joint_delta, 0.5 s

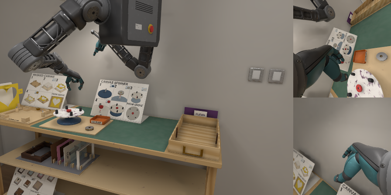R joints 9 12 -17 133 -29 -97 71, 516 -249 481, 52 6 -85, 50 -83 25, 48, tips 15 3 124, 15 90 125, 6 44 74, -10 40 66. L joints 32 39 -60 104 82 -58 -81, 409 38 258, 23 -21 -95, 46 88 -8, 45, tips 15 -17 124, 24 -77 125, 6 -77 125, -10 -40 66. Torso joints 699. Base. Camera -704 887 533, 53 -81 -23, -83 -56 5

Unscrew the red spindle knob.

R500501501501500500499500t500500501i501500500m500500500r500500500 L500499500500499501501499t500500500i500500500m500500501r500500500 B546513492
